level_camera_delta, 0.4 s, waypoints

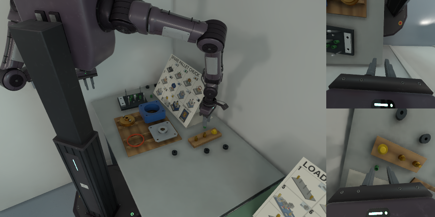R 222 778 881, 0 100 0, -56 0 -83, 35. L -447 668 1084, 0 100 0, -91 0 -41, 23. Base. Camera 1590, -1 61 79, 100 2 0

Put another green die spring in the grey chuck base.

R505540516508500497500 L500500500500500500500 B500500500
